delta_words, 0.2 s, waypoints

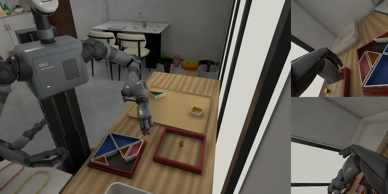R -284 393 407, 76 -17 62, 64 39 -67, 96, tips 17 -13 122, 29 106 123, 6 107 125, -18 107 121. L -13 641 698, 19 95 -26, -8 28 96, 18, tips 16 -30 123, 25 -64 125, 6 -64 124, -13 -40 66. Base. Camera 766, -1 54 84, 100 2 0

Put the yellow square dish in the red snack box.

R down 1t500500500 L right 90 away 60 ccw 6 tipright 1 open 1t500500500i500500500m500500500r500500500 B500500500
